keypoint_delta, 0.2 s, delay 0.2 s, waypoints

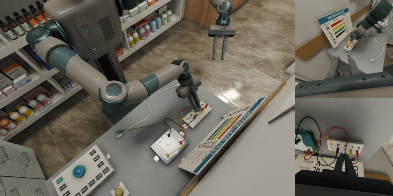R 185 783 375, 38 81 -44, 76 0 65, 11. L 319 676 626, -15 57 -80, -98 0 18, 32. Base. Camera 874, -10 86 50, 99 11 0

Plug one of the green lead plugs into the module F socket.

R501512498508501506492501493 L500500501505500499496500501 B500500500
